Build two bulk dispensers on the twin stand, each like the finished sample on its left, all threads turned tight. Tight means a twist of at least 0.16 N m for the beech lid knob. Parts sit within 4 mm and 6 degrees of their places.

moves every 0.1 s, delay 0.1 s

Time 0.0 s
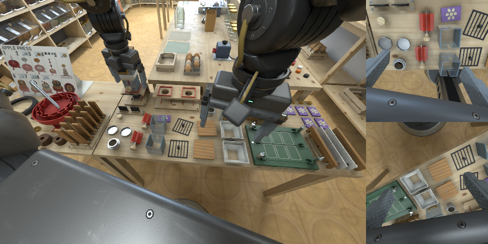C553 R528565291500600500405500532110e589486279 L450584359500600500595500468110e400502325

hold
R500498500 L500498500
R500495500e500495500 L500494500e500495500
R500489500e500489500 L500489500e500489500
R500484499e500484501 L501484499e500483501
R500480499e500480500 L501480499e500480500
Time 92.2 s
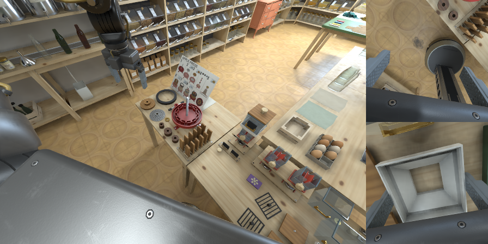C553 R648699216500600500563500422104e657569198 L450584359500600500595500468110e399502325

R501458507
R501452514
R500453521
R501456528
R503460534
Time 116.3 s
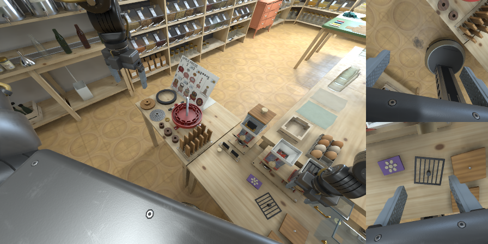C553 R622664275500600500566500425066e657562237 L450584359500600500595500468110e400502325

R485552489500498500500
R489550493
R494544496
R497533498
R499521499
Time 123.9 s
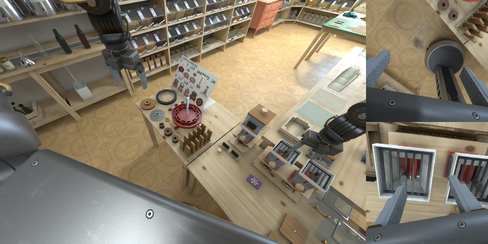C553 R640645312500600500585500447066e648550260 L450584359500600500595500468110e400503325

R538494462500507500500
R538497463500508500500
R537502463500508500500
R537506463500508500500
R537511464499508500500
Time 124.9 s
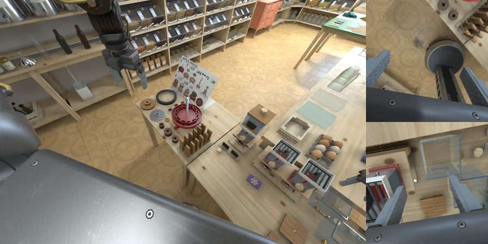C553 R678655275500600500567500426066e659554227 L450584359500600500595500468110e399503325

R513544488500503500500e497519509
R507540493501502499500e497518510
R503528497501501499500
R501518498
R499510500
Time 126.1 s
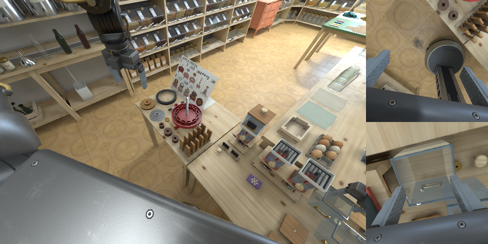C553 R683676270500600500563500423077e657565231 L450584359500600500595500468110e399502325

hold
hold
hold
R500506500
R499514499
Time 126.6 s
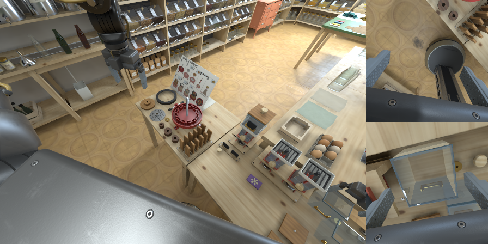C553 R683677270500600500563500423110e657565231 L450584359500600500595500468110e399502325

R499520499
R500522500
R500519500
R499515500
R500508500
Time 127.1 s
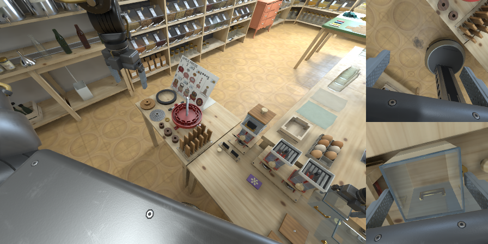C553 R683687270500600500563500423110e655572235 L450584359500600500595500468110e399502325

R500502500
hold
hold
R500500500500500500482
hold
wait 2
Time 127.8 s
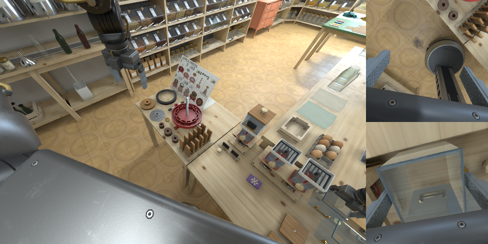C553 R683688270500600500563500423108e655574236 L450584359500600500595500468110e399502325

hold
hold
R500499500500500500494
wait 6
R500491500
R500480500
R499467500
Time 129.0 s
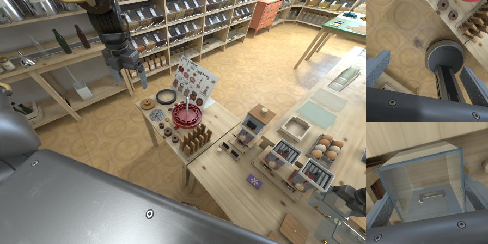C553 R683687270500600500563500423097e655573235 L450584359500600500595500468110e399502325

R498456500
R497449502
R496447503
R494448504
R492448506e503474488
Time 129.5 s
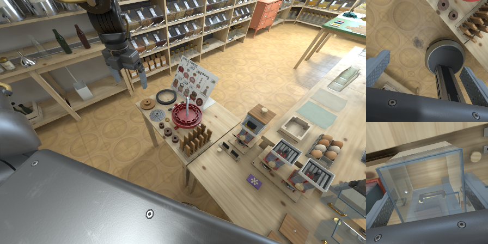C553 R682664271500600500563500423097e659559226 L450584359500600500595500468110e400502325

R490449509
R487450510
R483452513
R480454516
R474459521e497477513
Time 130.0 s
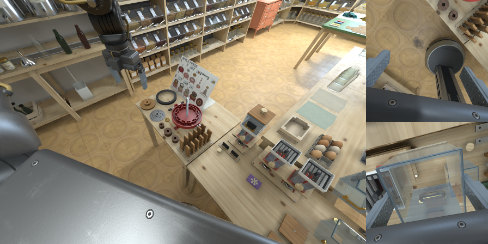C553 R676637276500600500563500423097e660548221 L450585359500600500595500468110e399503325

R469466525e496475518
R464479528e494478526
R462493530
R468509526
R475520521
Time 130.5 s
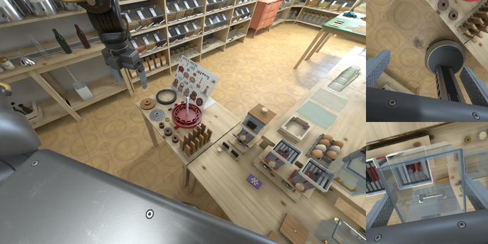C553 R659622289500600500563500423097e658536231 L450584359500600500595500468110e400502325

R485522511
R494517504
R499509500
hold
hold
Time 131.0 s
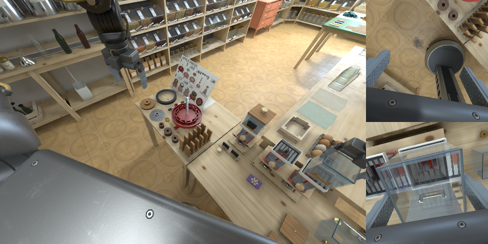C553 R652631294500600500563500423097e656540238 L450583359500600500595500468110e399502325

hold
R500505501
R500511500
R500513500
R500511499
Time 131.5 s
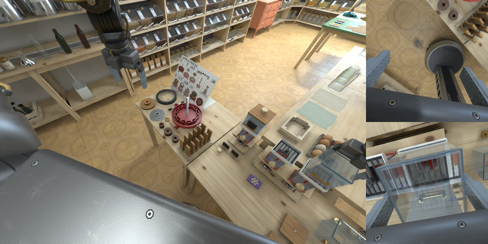C553 R652634295500600500563500423097e656541239 L450584359500600500595500468110e400502325

R499506500
R499502500
hold
hold
R500499500500500500513
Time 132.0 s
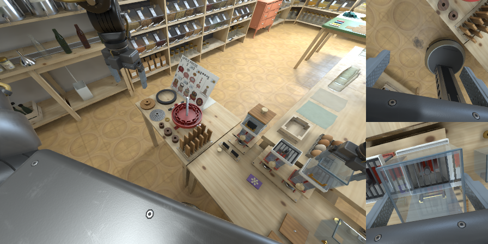C553 R652637295500600500563500423097e656543239 L450584359500600500595500468110e400502325

hold
hold
R500500499
hold
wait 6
R500493500
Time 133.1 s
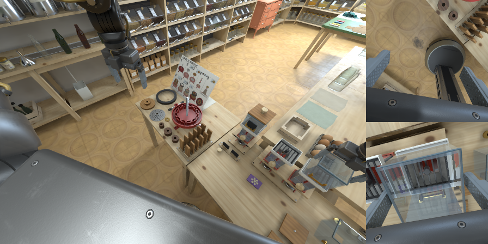C553 R652637295500600500563500423110e656543239 L450584359500600500595500468110e400502325

R500485500
R500480499
R501478495e500487494
R506479482
R511482468
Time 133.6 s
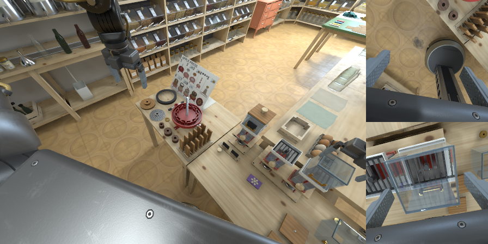C553 R652630294500600500563500423110e657539237 L450584359500600500595500468110e400502325

R515489456
R518496450
R519505448
R518511450
R517518453499499500500
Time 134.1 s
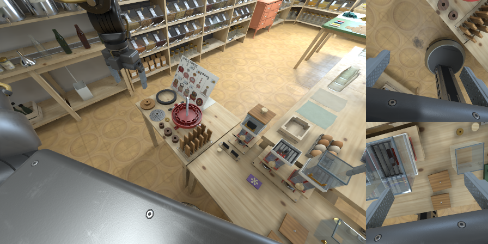C553 R660625272500600501563501423110e660542213 L450584359500600500595500468110e399502325

R516524455
R514531459
R513537463
R511542468
R509546474500499500500
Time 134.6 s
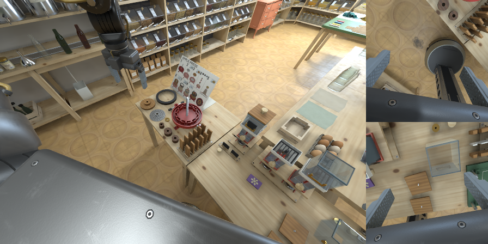C553 R669640248500600500564500423110e658552193 L450584359500600500595500468110e400502325

R507549481
R506550486
R504548491e503509516 Le500500500
R502543495e503512518
R500536497e502514517
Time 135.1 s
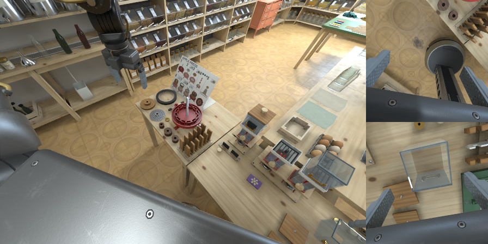C553 R673665238500600499565500424110e658555195 L450584359500600500595500468110e399502325

R499523500e501509511
R499509500
hold
hold
hold
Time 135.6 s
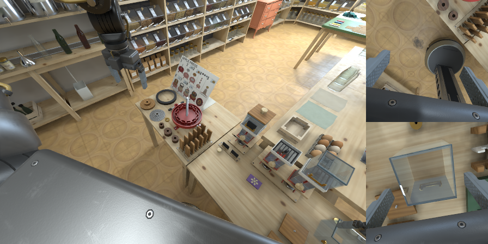C553 R673676237500600500565500424110e659560200 L450584359500600500595500468110e399502325

R500507501500501500500
R500515501500502500500
R500520501
R500522500
R499519500
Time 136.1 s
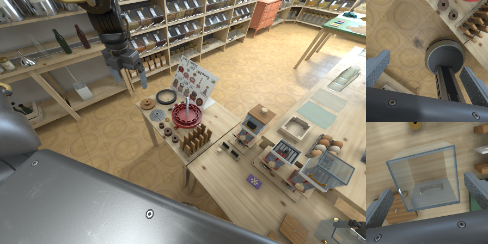C553 R673682237500600500563500423110e659562203 L450584359500600500595500468110e399502325

R499514500
R500507500
hold
R500500500
hold
R500500500500500499482
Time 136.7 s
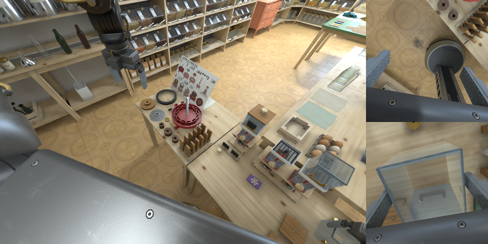C553 R673688237500600500563500423110e659566207 L450584359500600500595500468110e399502325

hold
hold
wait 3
R499499500500500500494
hold
hold
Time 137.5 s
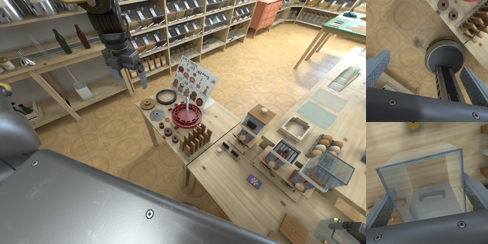C553 R673688237500600500563499423097e659566207 L450584359500600500595500468110e399502325

hold
R498491500
R493482500
R479476498
R464473497
R454472498
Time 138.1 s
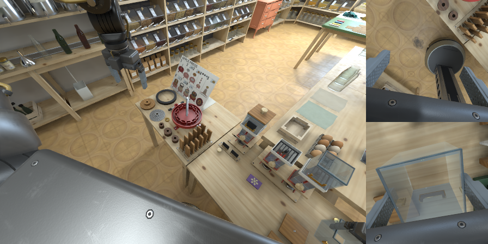C553 R666681237501600500563499423097e658562202 L450584359500600500595500468110e399502325

R450474500500500501500
R449476503
R449476506
R449476508
R450477510
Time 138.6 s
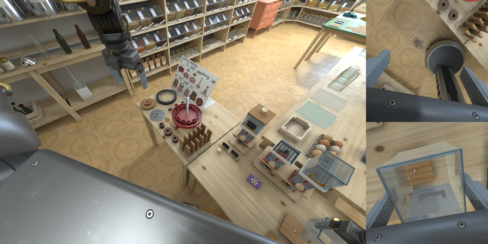C553 R640667238501600500563500423097e658558194 L450584359500600500595500468110e399502325

R450476515
R452475519
R456473524e505503554
R461474527e501499564
R472479525e499496555
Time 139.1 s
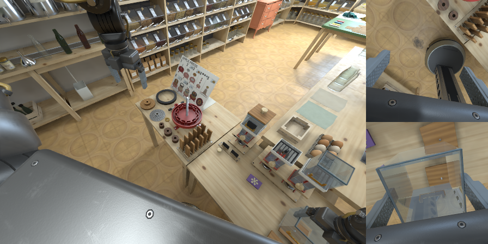C553 R615653248500600500563500423097e660559212 L450584359500600500595500468110e399502325

R482485521e497481548
R486488518500500501500e493459551
R489487517e487447553
R491484523e483453547
R492479536e486474532
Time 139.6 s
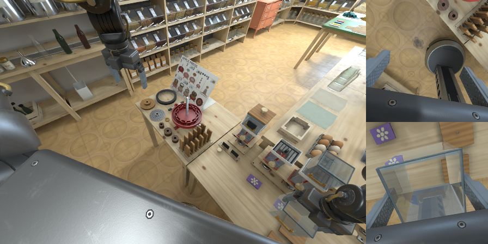C553 R606645259500600500564500423097e656545241 L450584359500600500595500468110e399502325

R495476547500500500500e490491521
R502477550e495498512
R510480551e494496511
R516483550e494491511
R520485550e493491512
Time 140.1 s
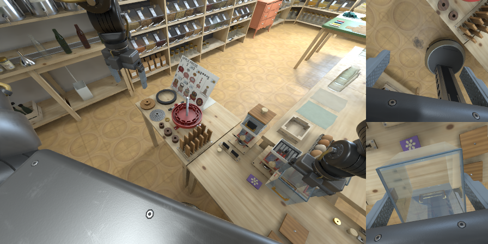C553 R607633284500600499563500423097e651537252 L450584359500600500595500468110e399502325

R524487549e492490512
R527490549
R530492547
R532497543
R531502538
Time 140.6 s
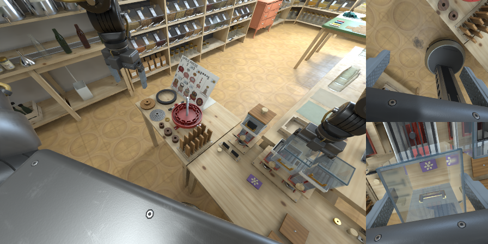C553 R621628310499600499563500423097e646533260 L450584359500600500595500468110e400502325

R526506531
R517509519
R509509509
R503505502
hold
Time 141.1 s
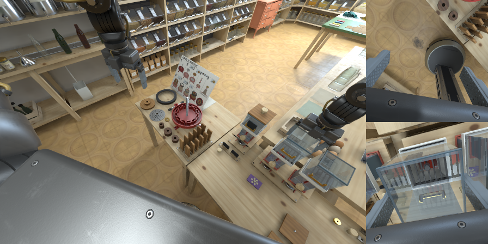C553 R630631322500600500563500423097e642536267 L450584358500600500595500468110e399502325

hold
hold
R500505500
R500511500
R500514500
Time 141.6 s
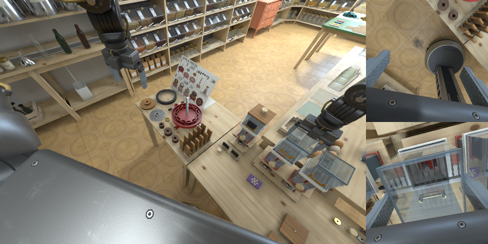C553 R630633322500600500563500423097e642537268 L450584359500600500595500468110e400502325

R500512499
R500507499
hold
hold
R500500500500500500513
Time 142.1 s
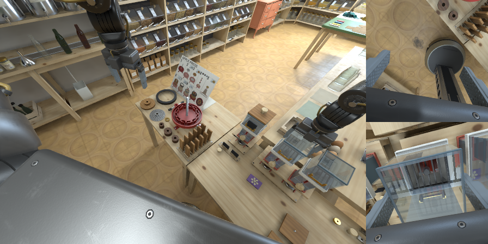C553 R630637322500600500563500423097e642540269 L450584359500600500595500468110e400502325

hold
R500500500
hold
hold
hold
hold
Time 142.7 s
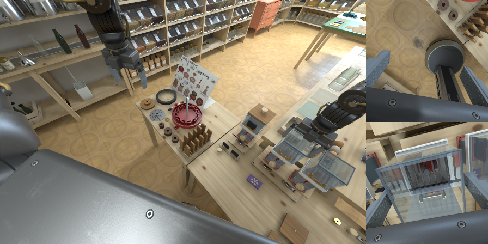C553 R630637322500600500563500423110e642540269 L450584359500600500595500468110e400502325

hold
R500493500e499492500
R500486500
R499480500
R498479497
R490478493
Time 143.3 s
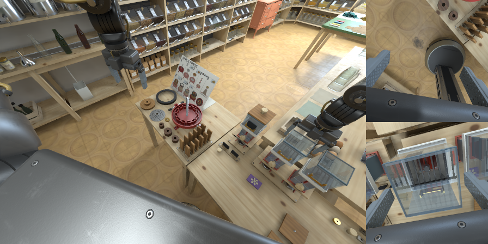C553 R630632322500600500563500423110e642536268 L450584359500600500595500468110e400502325

R481482487
R469492483501500499500
R459504482502500497500
R454515488503500496500
R455522496503500496500e484509525
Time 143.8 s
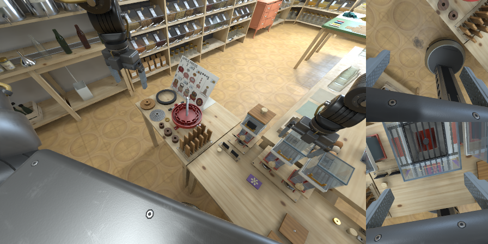C553 R615628314503600502563500423110e643533266 L450584359500600500595500468110e399502325

R457529504504500495500
R461532510504500495500
R465535516505500495500
R470536520505500494500
R475538522505500494500
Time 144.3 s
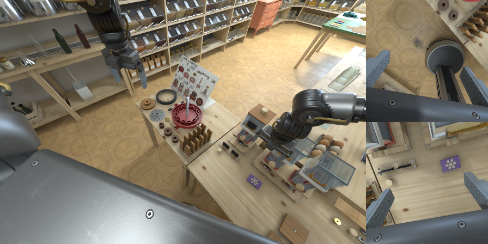C553 R594644318513599510563500423110e631541282 L450584359500600500595500468110e400502325

R478540524505500494500
R483542524505500494500e464532524
R486544524505500495500e466533519
R490545522504500495500
R493546519504500496500
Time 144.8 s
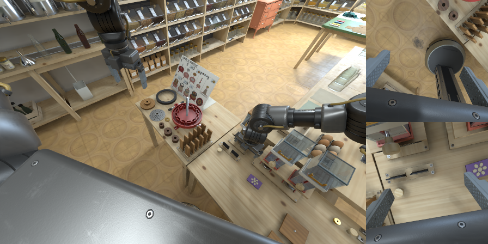C553 R584666331523596518563500422110e611559296 L450584359500600500595500468110e400502325

R496545514503499497500e482542500
R499540509e489539495
R501530504501500499500
R501520501
R501509500
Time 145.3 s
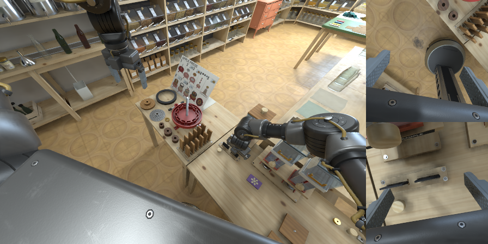C553 R581687337527594521563500422110e601579297 L450584359500600500595500468110e399502325

hold
hold
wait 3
R500500500500500500460
R500500500500500500460
R500500500500500500460
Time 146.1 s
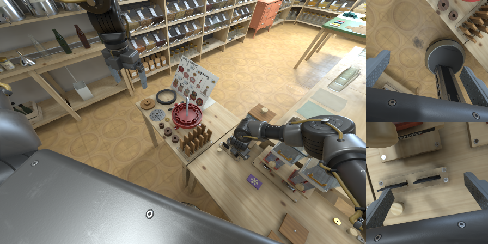C553 R582688337527594522563500423110e600580297 L450584359500600500595500468110e400502325

hold
R500500499500500500466
hold
R500500500
hold
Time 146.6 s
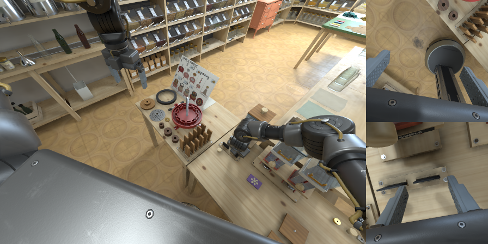C553 R582688337527594521563500422062e600580297 L450584359500600500595500468110e400502325

R500504500
R500510500
R500517500
R500521500
R499521500e495518494
R499517500e497518493
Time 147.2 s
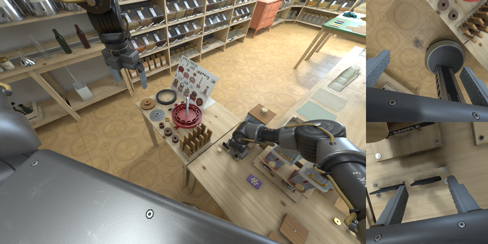C553 R582695337527594521563500422062e598585296 L450584359500600500595500468110e400502325

R500511500
hold
hold
hold
R501500500500500500483
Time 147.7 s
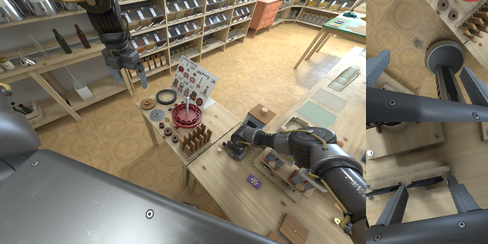C553 R582700337527594521563500423062e597590294 L450584359500600500595500468110e400502325

hold
hold
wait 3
R500499500500500500495
hold
hold
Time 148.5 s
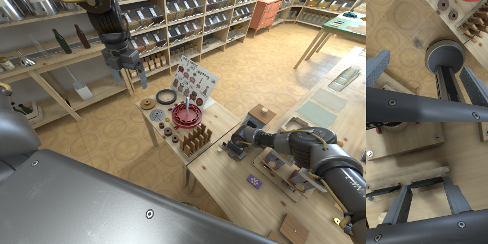C553 R582700337527594521563500423049e597590294 L450584359500600500595500468110e400502325

hold
R500493499
R500485498
R504476493
R510471485
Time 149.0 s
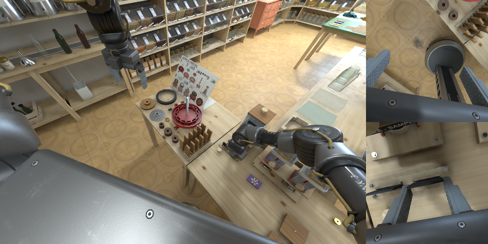C553 R582696336527594522563500423049e599588294 L450584359500600500595500468110e400502325

R516466477
R520464472500500500500
R522463470
R523464469500500499500e534472486
R523465469e531472485
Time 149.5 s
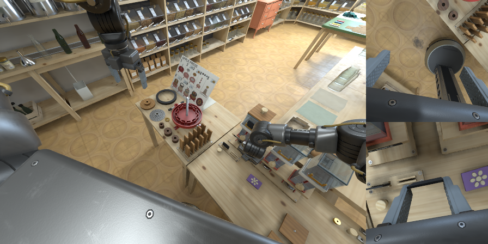C553 R591677323527594522563500423049e616575290 L450584359500600500595500468110e399502325

R524465469500500499500e530473482
R525466469e528473480
R526467468500500499500
R527467468
R528467468500501499500
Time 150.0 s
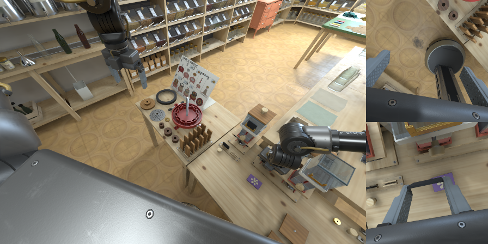C553 R605658306528593524564500423049e633561280 L450584359500600500595500468110e400502325

R528469469501501499500
R529470470
R531470470500500499500
R533471471500500498500
R535476474e523483445
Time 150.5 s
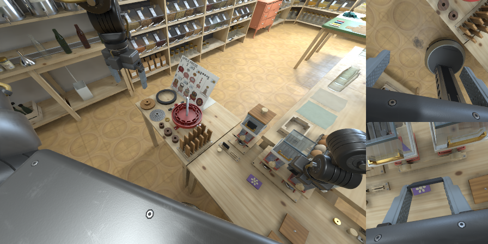C553 R621641290529592525563501423049e649548259 L450584359500600500595500468110e400502325

R537481478
R535491489
R531502499
R522507506
R513508508
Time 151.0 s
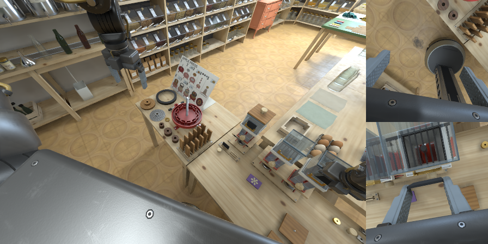C553 R638636284530592525563500422049e658545232 L450584359500600500595500468110e399502326

R505505506
hold
hold
hold
R501501500
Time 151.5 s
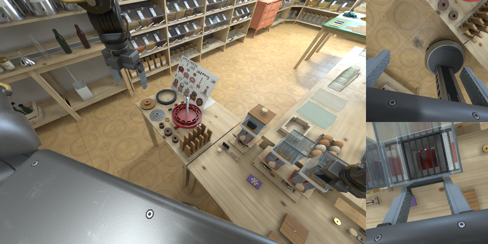C553 R641638285530592525563500423049e659547230 L450584359500600500595500468110e400502325

R502503502
R502506502
R501509501
R500511499
R500511500
